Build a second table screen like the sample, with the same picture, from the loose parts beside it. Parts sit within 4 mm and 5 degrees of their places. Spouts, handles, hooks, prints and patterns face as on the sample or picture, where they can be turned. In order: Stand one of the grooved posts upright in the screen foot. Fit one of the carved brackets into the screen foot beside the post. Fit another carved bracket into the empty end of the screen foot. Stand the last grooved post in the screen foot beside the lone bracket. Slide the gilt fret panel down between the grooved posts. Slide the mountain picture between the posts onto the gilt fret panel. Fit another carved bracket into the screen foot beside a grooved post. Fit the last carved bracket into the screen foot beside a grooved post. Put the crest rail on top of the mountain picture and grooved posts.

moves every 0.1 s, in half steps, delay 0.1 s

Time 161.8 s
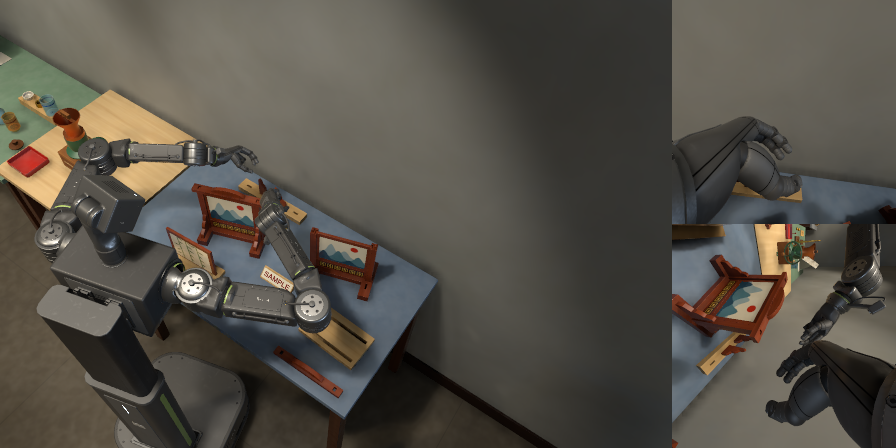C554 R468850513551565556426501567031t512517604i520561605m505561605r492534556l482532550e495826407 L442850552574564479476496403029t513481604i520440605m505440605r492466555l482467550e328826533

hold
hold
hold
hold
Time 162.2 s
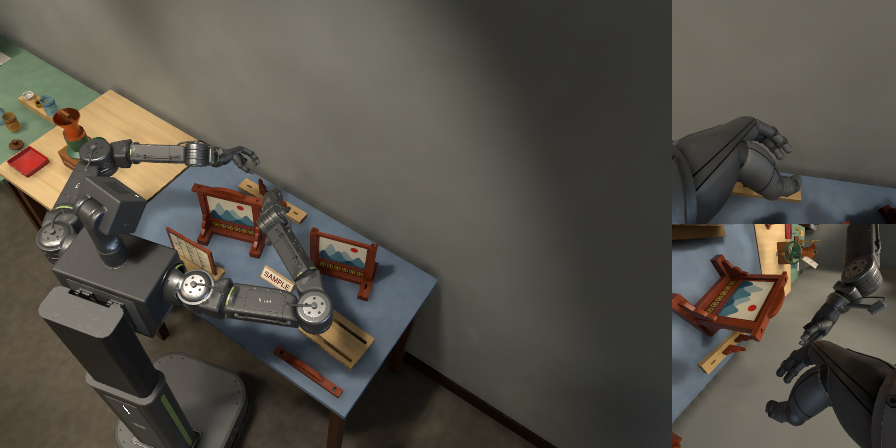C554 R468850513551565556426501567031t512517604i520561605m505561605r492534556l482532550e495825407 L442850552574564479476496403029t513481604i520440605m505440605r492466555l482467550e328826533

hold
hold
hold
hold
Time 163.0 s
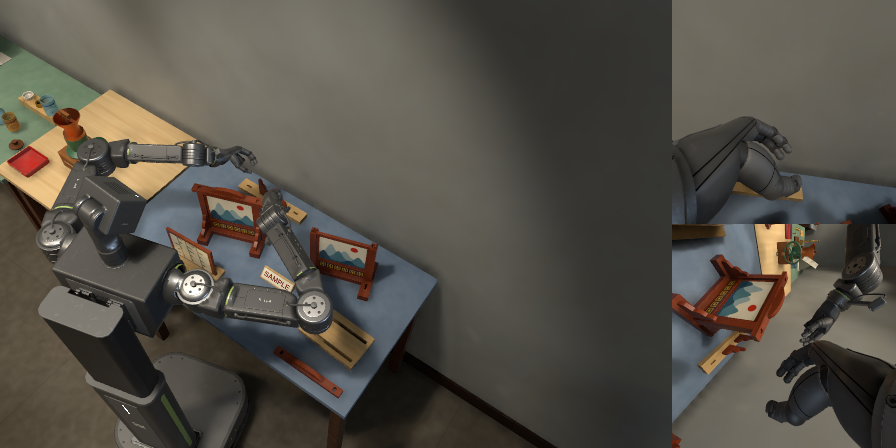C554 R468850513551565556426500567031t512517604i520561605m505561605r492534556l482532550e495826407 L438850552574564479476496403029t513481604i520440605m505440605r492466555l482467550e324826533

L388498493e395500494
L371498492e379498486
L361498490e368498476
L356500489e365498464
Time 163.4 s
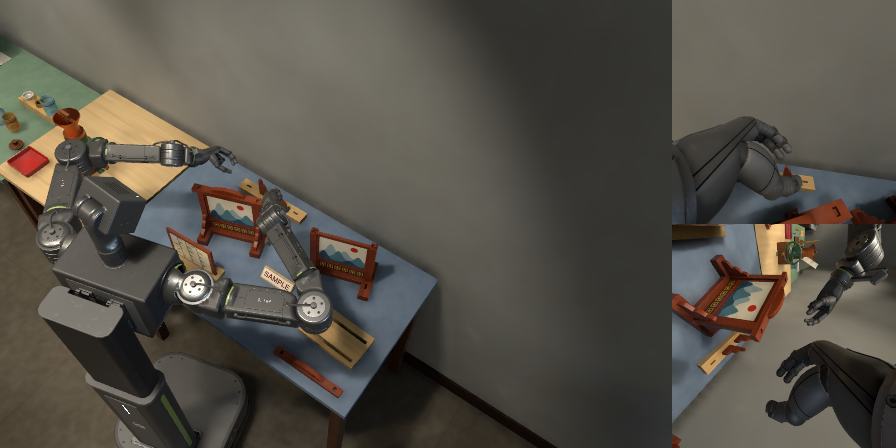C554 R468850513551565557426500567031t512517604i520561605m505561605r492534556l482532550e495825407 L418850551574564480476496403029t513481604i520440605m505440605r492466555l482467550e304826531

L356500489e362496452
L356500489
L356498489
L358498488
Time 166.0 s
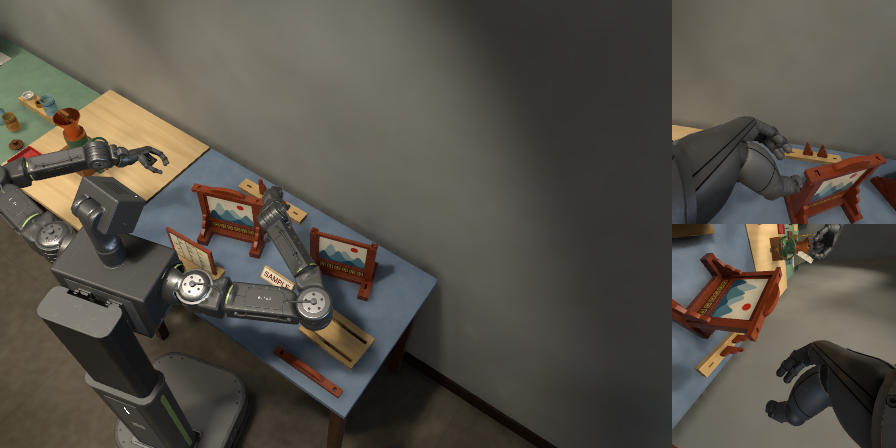C554 R468850518547571552432492573031t512517604i520561605m505561605r492534556l482532550e496825414 L368850549574564479476496403029t513481604i520440605m505440605r492466555l482467550e261827505

R477496625496556604500e497538625 Le501494502
R466504636495566626500e485564634
R461516638491572643500e473586631
R466532630486574651500e460606617
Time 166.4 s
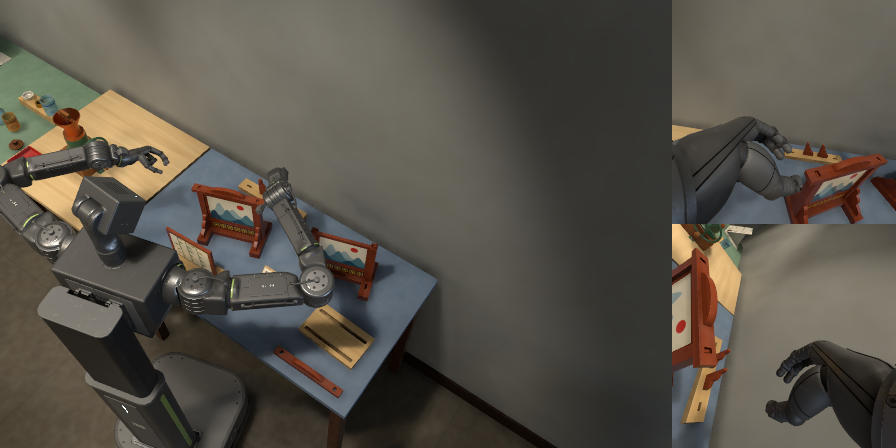C554 R463850539511591539473465590031t512517604i520561605m505561605r492534556l482532550e495833436 L368850549574564479476496403029t513481604i520440605m505440605r492466555l482467550e261826505

R475546615481574649500e450616597
R487558592478570638500e447610575
R498562566479560615500e449598550
R503554542483544583500e459574531
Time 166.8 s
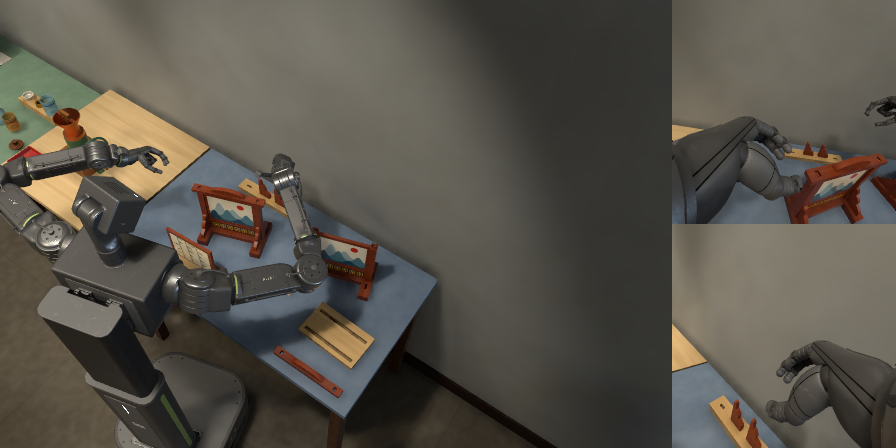C554 R458857558451579538539481590031t512517604i520561605m505561605r492534556l482532550e487851450 L368850549574564479476496403029t513481604i520440605m505440605r492466555l482467550e261826505

R503534523491528550500
R501516508
R501504502499506507500
R499500498
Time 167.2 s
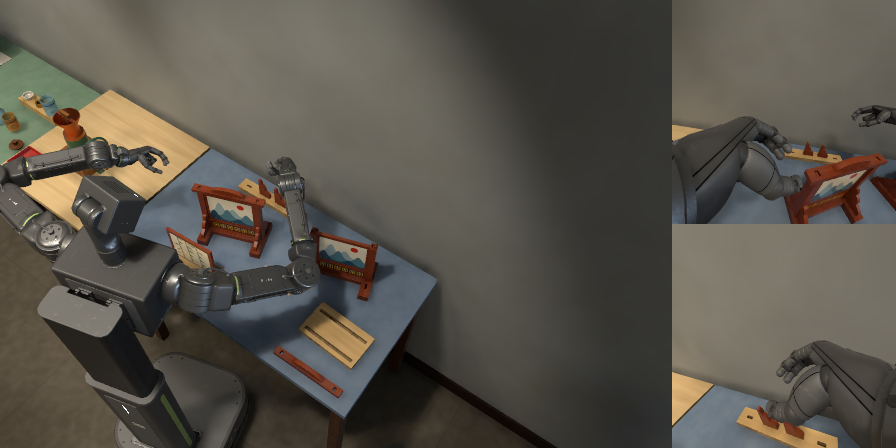C554 R458863562436564543556500583031t512517604i520561605m505561605r492534556l482532550e484857452 L368850549574564479476496403029t513481604i520440605m505440605r492466555l482467550e261826505

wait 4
R500498496
hold
hold
hold
R504508505
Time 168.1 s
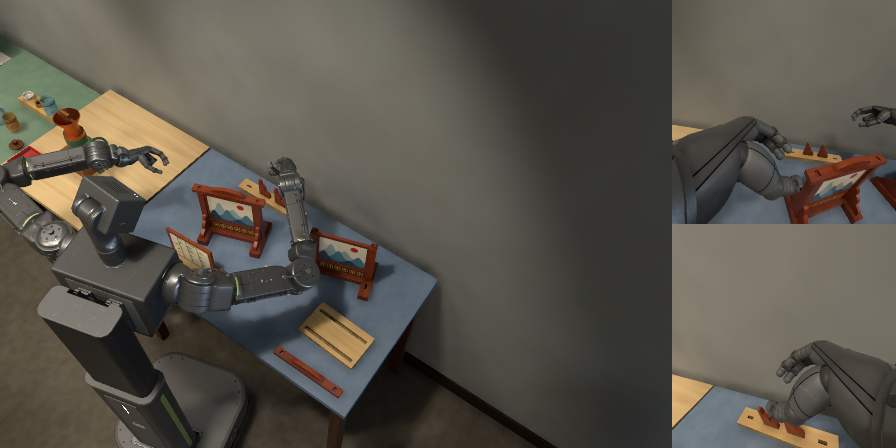C554 R458863562436564543556500583031t512517604i520561605m505561605r492534556l482532550e484857452 L368850549574564479476496403029t513481604i520440605m505440605r492466555l482467550e261826505

R505518513
R510538524
R513554531
R516576537
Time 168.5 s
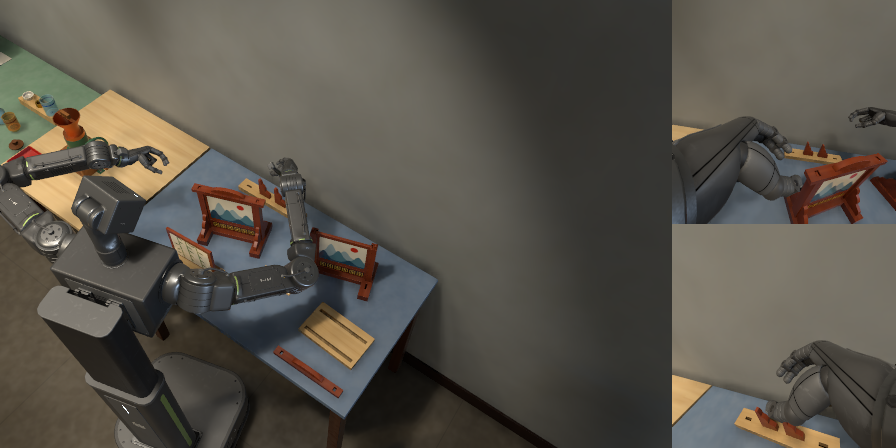C554 R459868566436564542556500583031t512517604i520561605m505561605r492534556l482532550e482858454 L368850549574564479476496403029t513481604i520440605m505440605r492466555l482467550e261826505

R514592538
R513604529
R509610522
R505610513
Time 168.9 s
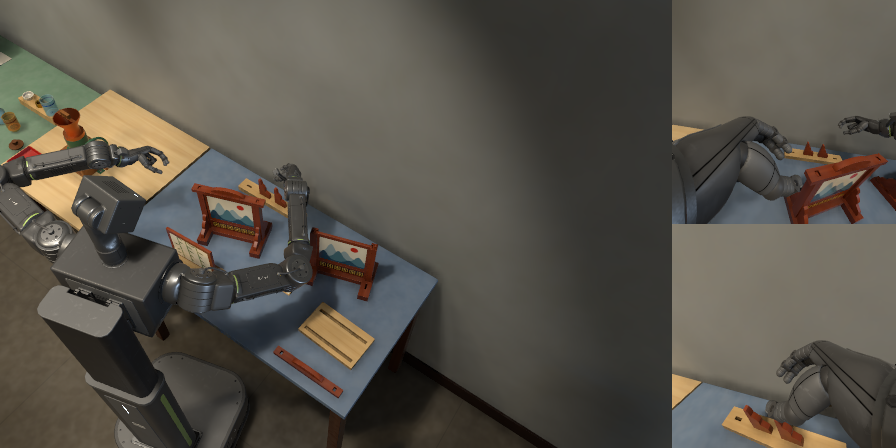C554 R461885572436564542555500583031t512517604i520561605m505561605r492534556l482532550e477864458 L368850549574564479476496403029t513481604i520440605m505440605r492466555l482467550e261826505

R502604510
R499590507
R496574506
R495550504
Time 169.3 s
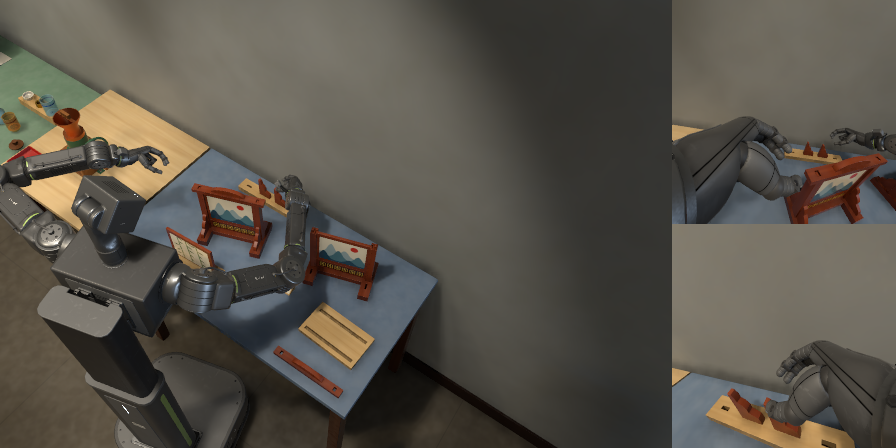C554 R462901574436564542556500583031t512517604i520561605m505561605r492534556l482532550e471869460 L368850549574564479476496403029t513481604i520440605m505440605r492466555l482467550e261826505

R494532502
hold
hold
hold
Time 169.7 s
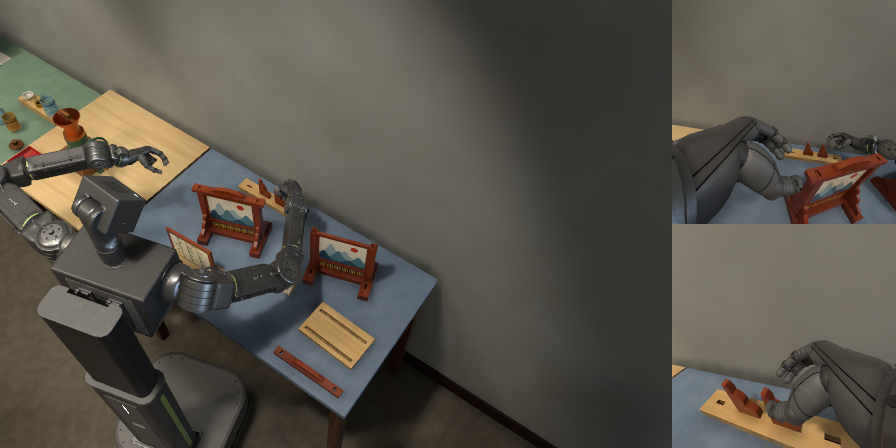C554 R461905574436564543556500583031t512517604i520561605m505561605r492534556l482532550e469870461 L368850549574564479476496403029t513481604i520440605m505440605r492466555l482467550e261826505

hold
R499506498
R497514499
R496526500
R494536501
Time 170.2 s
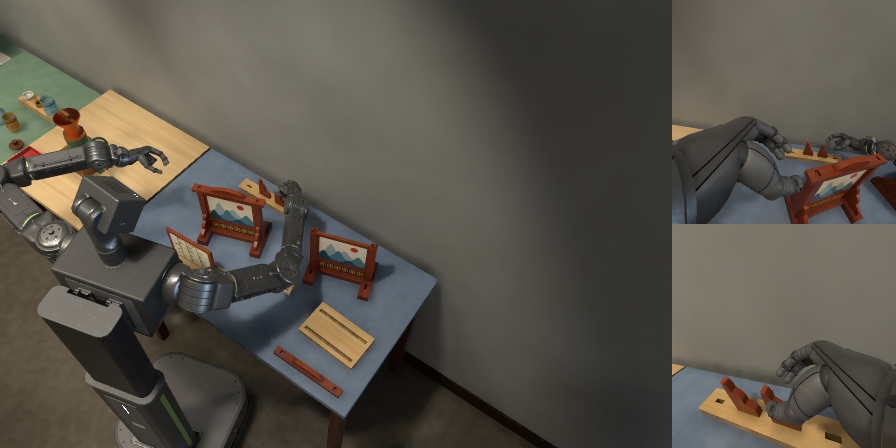C554 R461908574436564543556500583031t512517604i520561605m505561605r492534556l482532550e468871462 L368850549574564479476496403029t513481604i520440605m505440605r492466555l482467550e261826505

R492546501
R492550501
R494548501
R494542501
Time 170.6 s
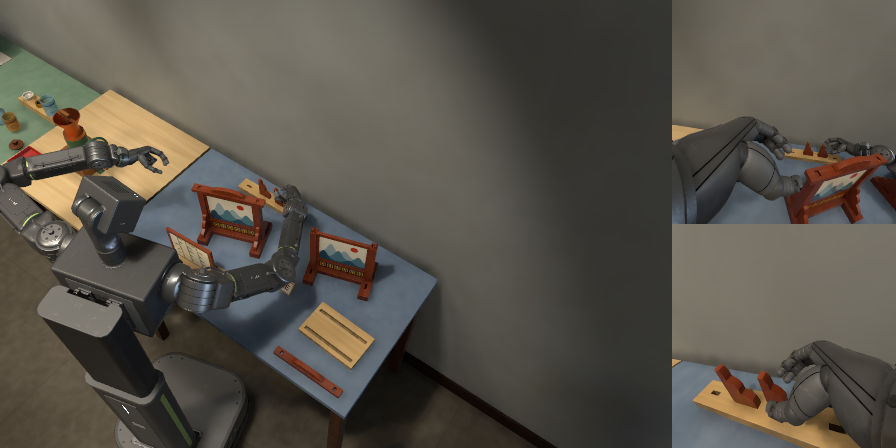C554 R459916575436564542556500583031t512517604i520561605m505561605r492534556l482532550e464874464 L368850549574564479476496403029t513481604i520440605m505440605r492466555l482467550e261826505

R496530500
R497520499
hold
hold
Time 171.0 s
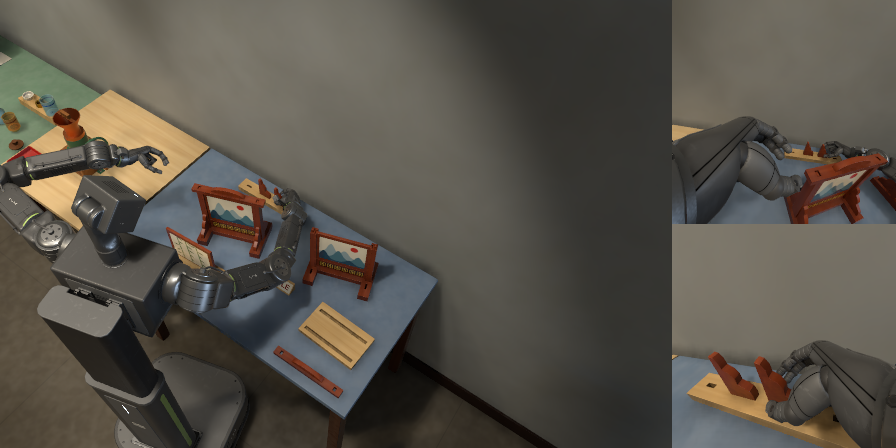C554 R459920576436564543556500583031t512517604i520561605m505561605r492534556l482532550e461875466 L368850549574564479476496403029t513481604i520440605m505440605r492466555l482467550e261826505

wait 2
Rt500504500i500495500m500496500
hold
Rt500504501i500495500m500496501
Rt500503501i500495500m500496501
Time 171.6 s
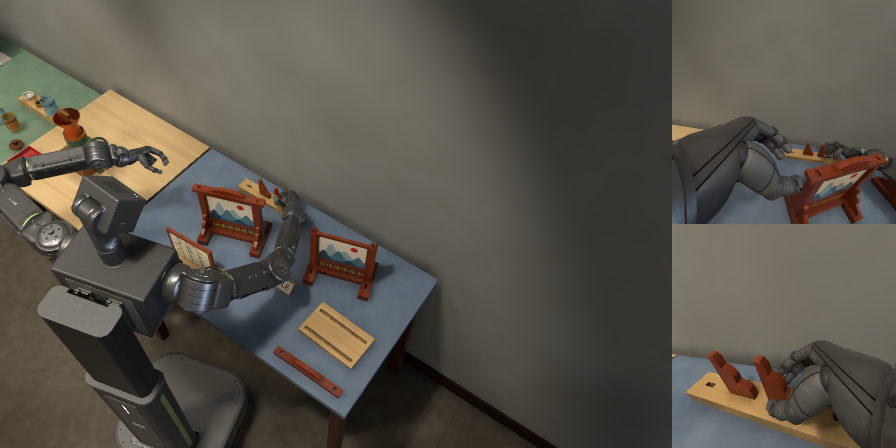C554 R459920576436564543556500583024t513520604i520557605m505557605r492534556l482532550e461875466 L368850549574564479476496403029t513481604i520440605m505440605r492466555l482467550e261826505

Rt500503500i500495500m500496500
Rt500505500i500495500m500494500
Rt500505500i500495500m500494500
Rt500504500i500495500m500495500
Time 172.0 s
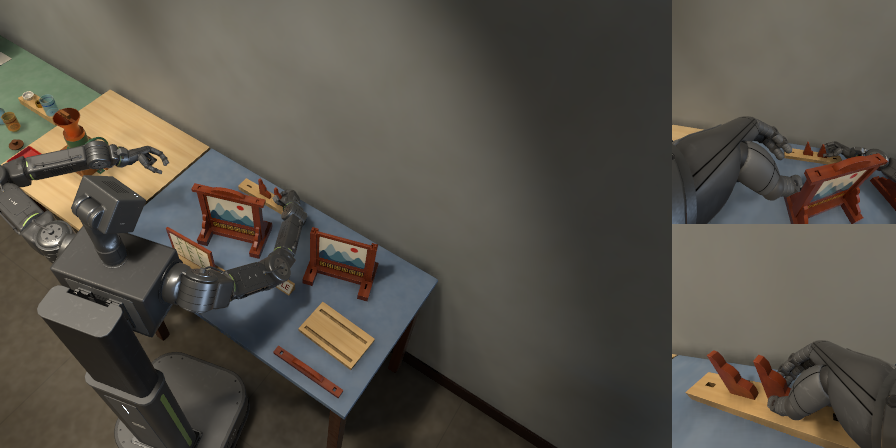C554 R459920576436564543556500583015t513524605i520551605m505552605r492534556l482532550e461875466 L368850549574564479476496403029t513481604i520440605m505440605r492466555l482467550e261826505

Rt500505500i500495500m500494500
Rt500501500i500494500m500498500
Rt500505498i500498499m500498498
Rt501513496i499496498m499495497r500500498l500501498
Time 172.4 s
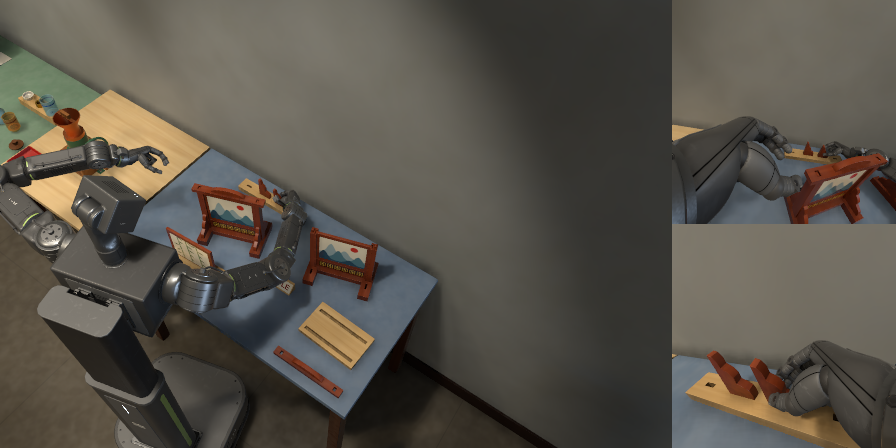C554 R459920576436564543556500583010t513526605i520547606m505548606r492534556l482532550e461875466 L368850549574564479476496403029t513481604i520440605m505440605r492466555l482467550e261826505

Rt502521492i498493496m499492495l501500498
Ri498492496m499491495r500500497
R499494498t502519493i498490496m500490496l501500498
R498488496m500490496r500500498
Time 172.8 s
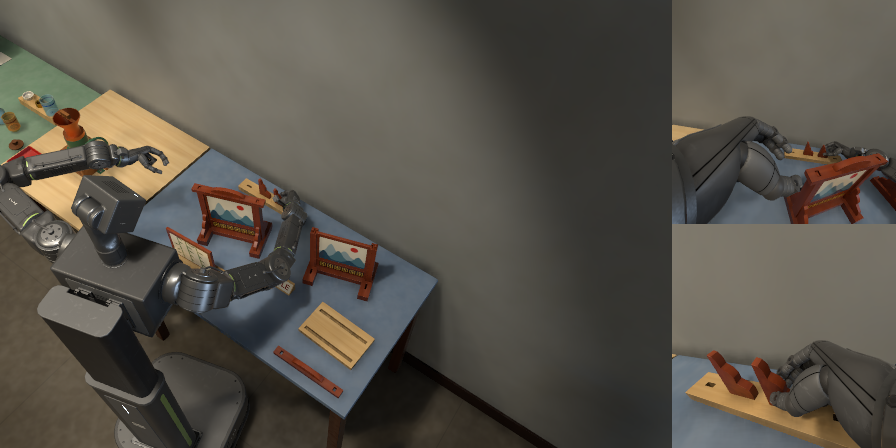C554 R459920576436564543556500583007t512528604i520548605m505548605r492534553l483533548e461875466 L368850549574564479476496403029t513481604i520440605m505440605r492466555l482467550e261826505

R498476496r500500498l500500498e518490497
R500460496r500500498l500500498
R499450498
R501448497r500500498l500500498
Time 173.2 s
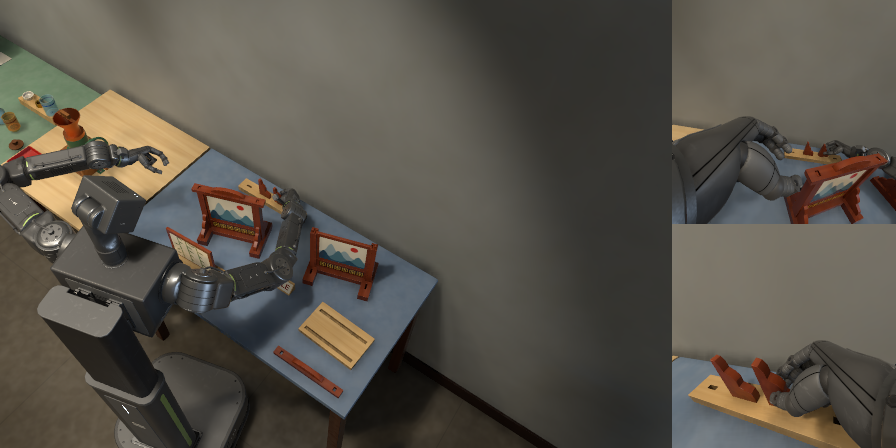C554 R459916576437565543556500583007t512528604i520547605m506548605r492534551l482533546e465873464 L368850549574564479476496403029t513481604i520440605m505440605r492466555l482467550e261826505

R498460496
hold
Rt503519493r500501498l500501499
R501496497
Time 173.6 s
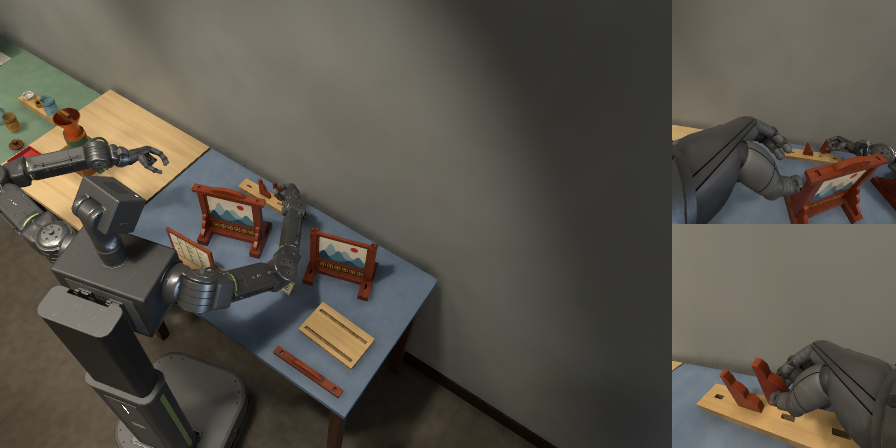C554 R459910576437565543556500583007t512528604i520547605m506548605r492533549l482533544e467871463 L368850549574564479476496403029t513481604i520440605m505440605r492466555l482467550e261826505

hold
hold
R499484498
R498468496r499501499l500501499
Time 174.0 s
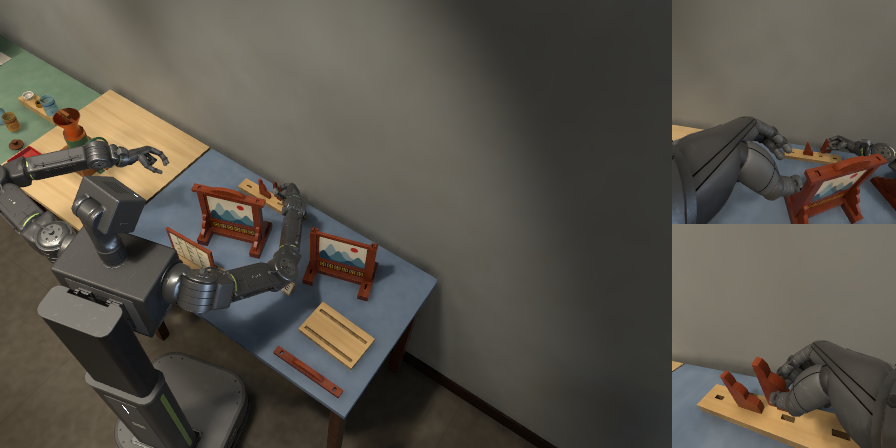C554 R459910576436564543556500583007t513528604i520547605m506548605r492534548l482534543e467871463 L368850549574564479476496403029t513481604i520440605m505440605r492466555l482467550e261826505

R497442493
R495418487
R492394477497498499500
R490380465497500499500
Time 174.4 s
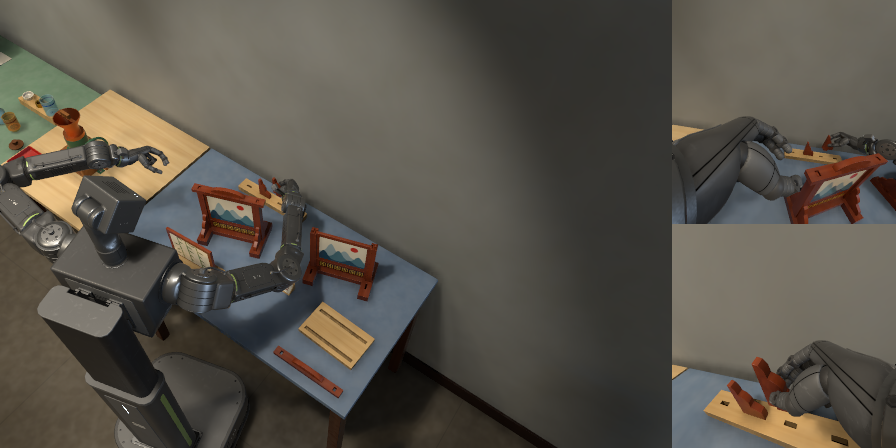C554 R458900575437565543556500583007t513528604i520547605m506548605r491535547l482535543e472868460 L368850549574564479476496403029t513481604i520440605m505440605r492466555l482467550e261826505

R490376450497502499500
R495378437497506499500
R510386426499512498500e553462445
R527394421502520499500
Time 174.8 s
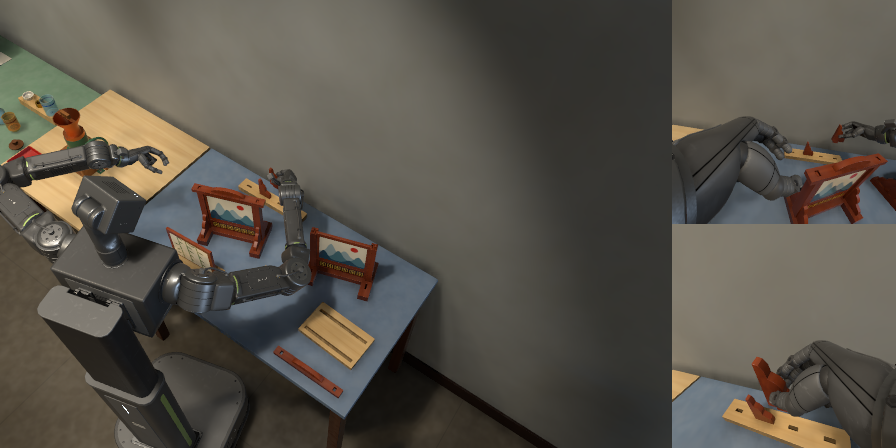C554 R457880567438566543558501582007t513528604i520547605m506548605r491535547l482535543e481863453 L368850549574564479476496403029t513481604i520440605m505440605r492466555l482467550e261826505

R551406420507526501500
R572416424512530502500
R591428433516532502500
R606438442520534500500
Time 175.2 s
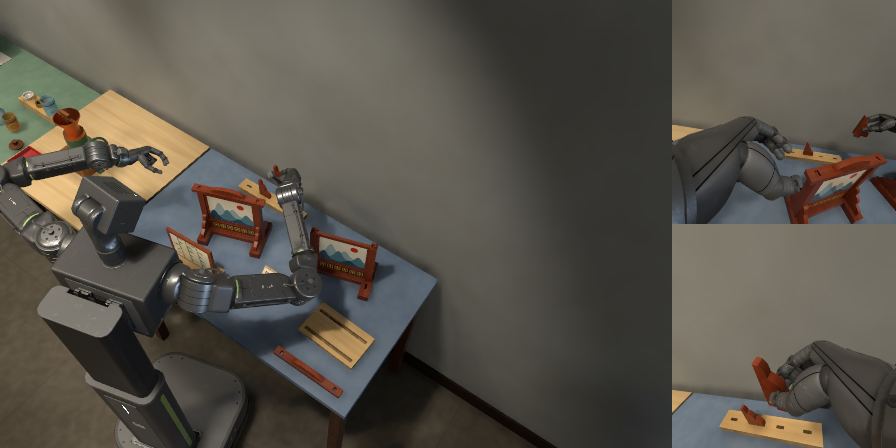C554 R467864554446564555570498571007t513528604i520547605m506548605r491535547l482535543e488857439 L368850549574564479476496403029t513481604i520440605m505440605r492466555l482467550e261826505

R615448449521532498500
R621456453520532496500
R623466452519532494500e518472436
R624474449518532492500
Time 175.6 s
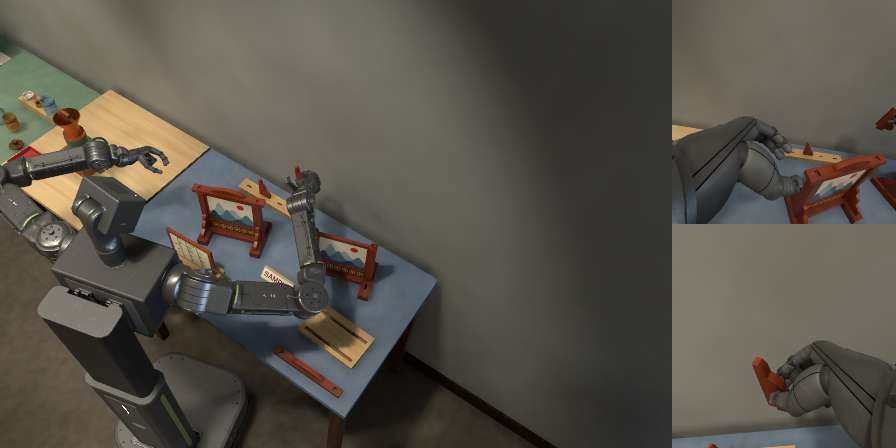C554 R486856546459557571582489556007t513528604i520547605m506548605r491535547l482535543e492853427 L368850549574564479476496403029t513481604i520440605m505440605r492466555l482467550e261826505

R624480445515530489500
R623484441513530490500
R621492438511530489500
R620498434509530490500
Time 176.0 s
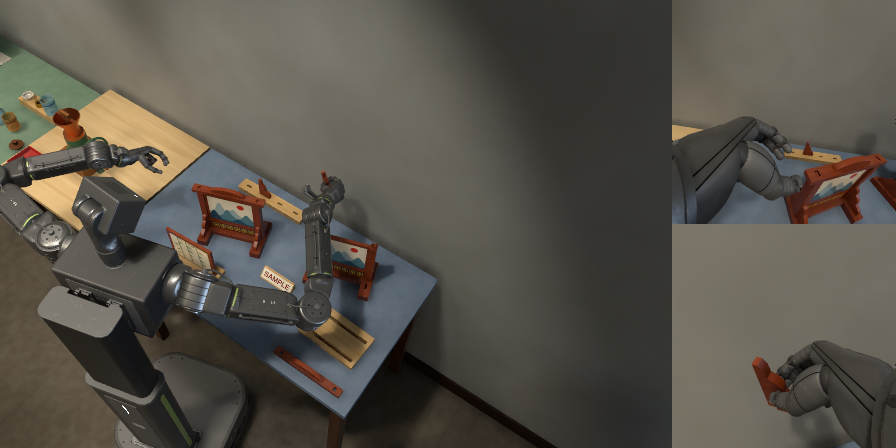C554 R508852537476552582590480539007t513528604i520547605m506548605r491535547l482535543e493848417 L368850549574564479476496403029t513481604i520440605m505440605r492466555l482467550e261826505

R616504429506530489500
R611510424504530490500
R606518418502530490500e499468452
R602524413501530491500e499460451
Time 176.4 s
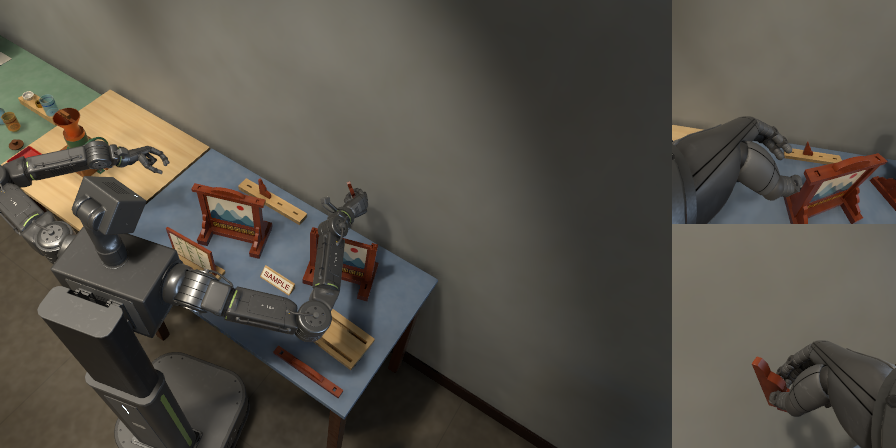C554 R529853525493550586594474523007t513528604i520547605m506548605r491535547l482535543e494843408 L368850549574564479476496403029t513481604i520440605m505440605r492466555l482467550e261826505

R596528409497530493500e496468456
R589534408496530495500
R582542402494530496500
R575550396495530498500
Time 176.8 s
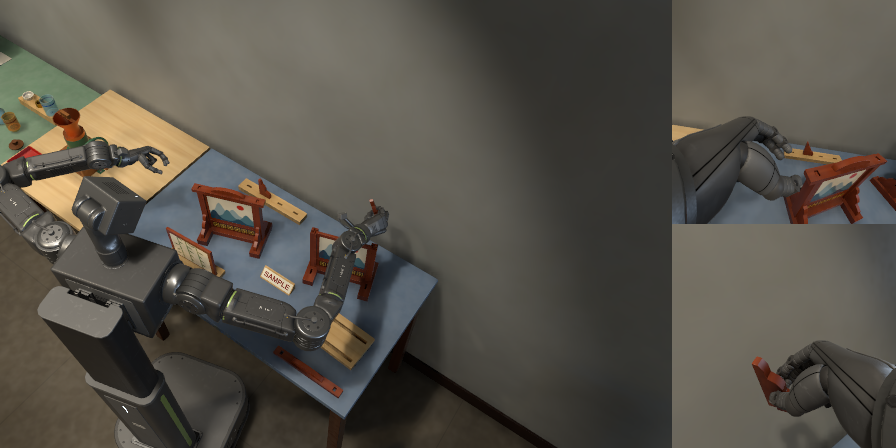C554 R544858512508551586595470509007t513528604i520547605m506548605r491535547l482535543e493840402 L369850549574564479476496403029t513481604i520440605m505440605r492466555l482467550e261826505

R568558393494530501500
R559566393493530503500e472552460
R543578397490530507500e471548462
R527590404491528510500e470546465
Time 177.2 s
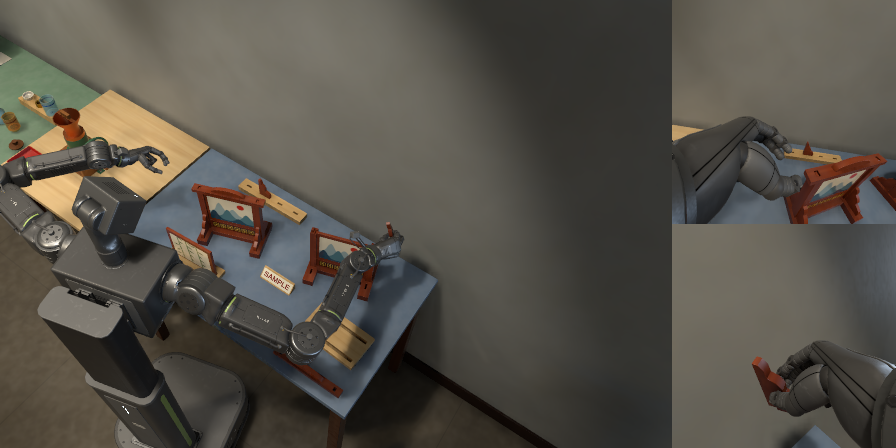C554 R557869493523554581595471493007t513528604i520547605m506548605r491535547l482535543e488850393 L369850549574564479476496403029t513481604i520440605m505440605r492466555l482467550e261826505

R503600420492526517500
R482606438494524522500
R459608461498520525500
R440608482501518528500e469554494
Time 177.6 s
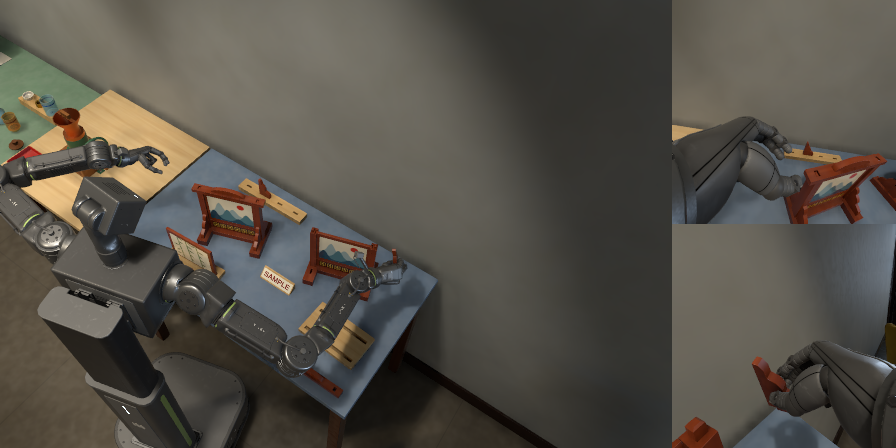C554 R558886480529560575596480479007t513528604i520547605m506548605r491535547l482535543e482858389 L369850549574564479476496403029t513481604i520440605m505440605r492466555l482467550e261826505

R425600502504514529500
R417592515504512529500
R423580524505508526500
R437568527504504520500
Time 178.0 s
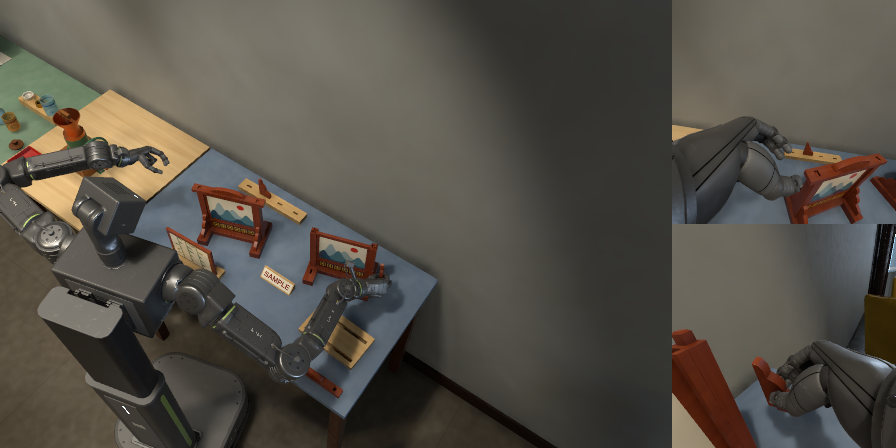C554 R546903480525563574596496471007t513528604i520547605m506548605r491535547l482535543e477868390 L369850549574564479476496403029t513481604i520440605m505440605r492466555l482467550e261826505

R459552522504502514500e486532519
R478540514e490522517
R491528508502500504500e495514513
R495518504e498510510
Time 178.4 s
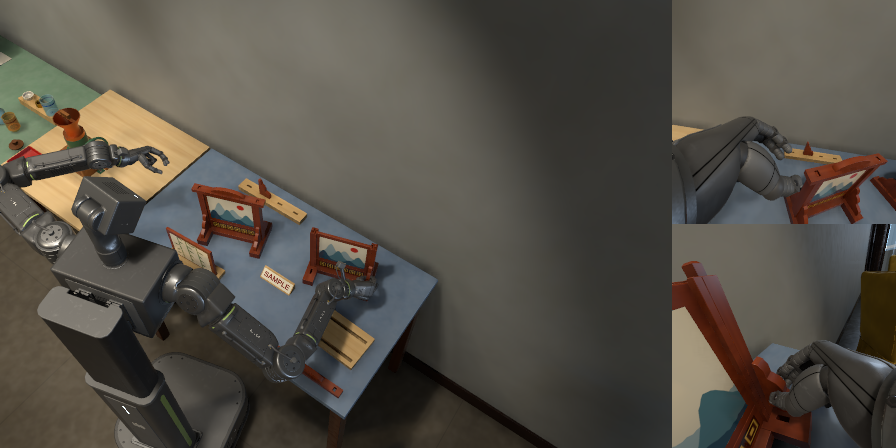C554 R539912484521563574595504469007t513528604i520547605m506548605r491535547l482535543e474873392 L368850549574564479476496403029t513481604i520440605m505440605r492466555l482467550e261826505

Re499506507
hold
hold
hold
